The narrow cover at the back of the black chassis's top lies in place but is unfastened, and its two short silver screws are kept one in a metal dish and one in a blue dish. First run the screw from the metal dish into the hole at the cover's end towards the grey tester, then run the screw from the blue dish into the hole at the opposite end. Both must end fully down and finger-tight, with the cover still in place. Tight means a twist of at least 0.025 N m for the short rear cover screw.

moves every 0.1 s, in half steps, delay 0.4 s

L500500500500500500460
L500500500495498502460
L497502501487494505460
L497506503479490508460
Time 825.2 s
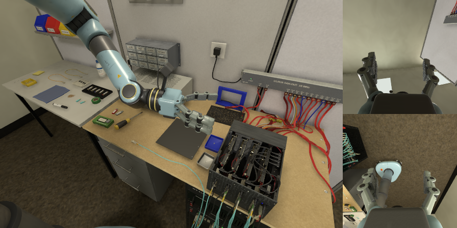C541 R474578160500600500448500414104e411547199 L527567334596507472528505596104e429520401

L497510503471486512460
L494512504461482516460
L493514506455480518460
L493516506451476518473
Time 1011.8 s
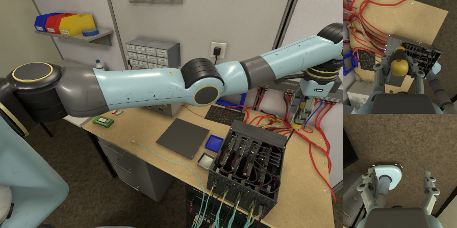C541 R473652161495600503448499414104e410615199 L599592350506600502474504403031e518550340

L498502499496450498500
L498502499498480499500
L498502499
L499504497
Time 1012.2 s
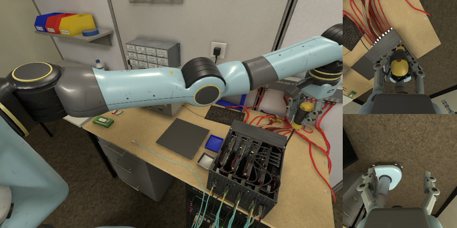C541 R473652161495600503448499414104e410615199 L599591349505600503538501407031e518549339

L500512500
L499518502500506500500
L498520504502530501500
L499520506503558503500
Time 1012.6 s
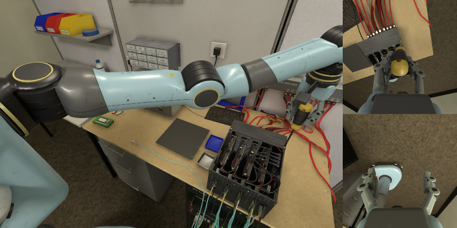C541 R473652161495600503448499414104e410615199 L598592348505600504558500419031e518551339

L501520509503570503500
L501520509503574503500
L504520506505574504500
L504520506505574504500
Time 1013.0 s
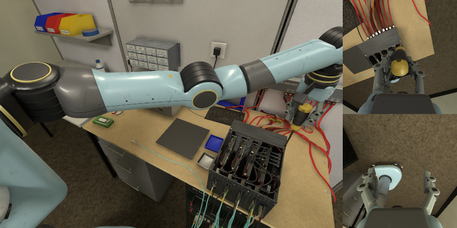C541 R472652161495600503448500414104e410615199 L598592348506600504550500414031e518552339

L505520509503574503500
L505520509503574503500
L501520507504574502500
L499520506504574500500
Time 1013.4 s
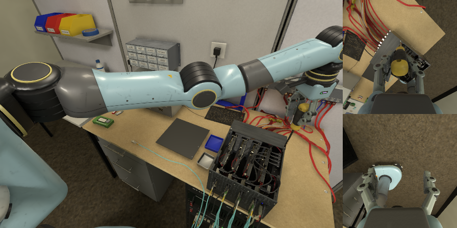C541 R472652161495600503448500414104e410615199 L598592350506600502500502400031e517551340

L503520508504574502500
L505520509504574502500
L503520503506574501500
L503520503506568501500
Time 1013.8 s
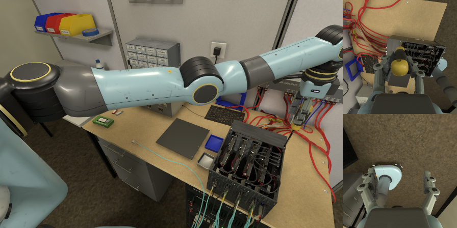C541 R472652161495600503448500414104e410615199 L599592351507600501449505414031e518550340

L505520504504544502500
hold
hold
hold
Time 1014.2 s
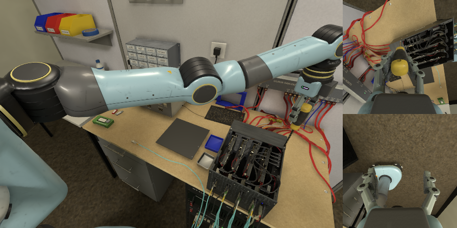C541 R472652161495600503448500414104e410615199 L599592352508600500412507452031e517550342

L502510501
L500500500
L500496500
L499492502500494500500
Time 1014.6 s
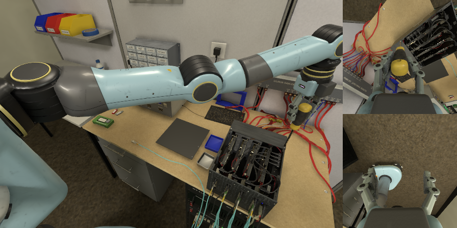C541 R472652161495600503448500414104e410615199 L599592352508600499405507470031e517548341

L496492498498460499500
L495496496496422500500
L495500496493402501500
L495498496493398501500
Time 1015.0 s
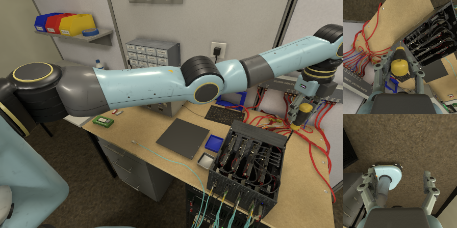C541 R473652161495600503448499414104e410615199 L600592352507600500405507470031e518548341

L495496491496400500500
L497498492496400500500
L499500491496398500500
L497500492494398498500
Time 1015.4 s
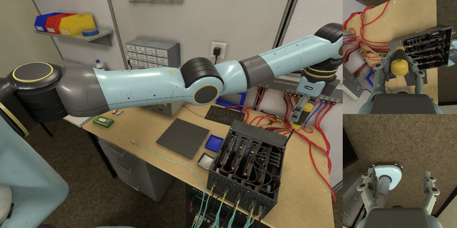C541 R473652161495600503448499414104e410615199 L599592351507600501423506436031e517550341

L495498491495400496500
L498500495494406498500
L501500494496440498500
L500502496
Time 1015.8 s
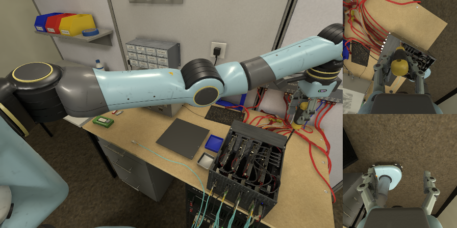C541 R473652161495600503448499414104e410615199 L599592350505600502497502400031e518549340

L498504499
L499504502500500500500
L500510500
L500518500500504500500
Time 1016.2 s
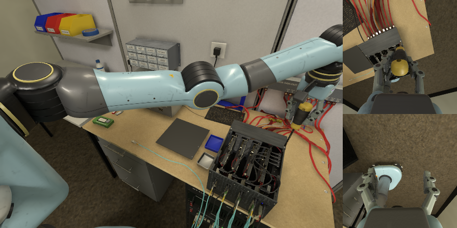C541 R473652161495600503448499414104e410615199 L598592348506600503556499417031e518551339

L499520502502530501500
L502520505503558503500
L503520508502570505500
L501520507503572503500
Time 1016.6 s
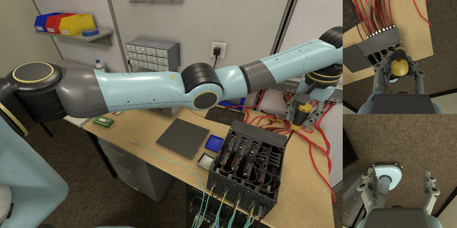C541 R473652161495600503448499414104e410615199 L598592348506600504557500418031e518552339

L501520507503574503500
L503520508503574503500
L503520508503574503500
L501520507504574502500
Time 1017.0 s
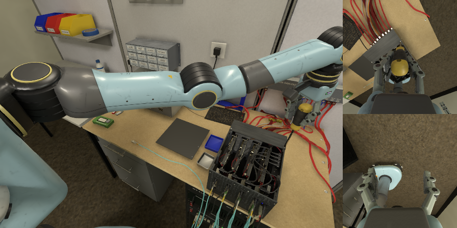C541 R472652161495600503448500414104e410615199 L598592349506600503527501404031e518552339

L501520507504574502500
L501520507504574502500
L503520508504574502500
L505520504506574502500
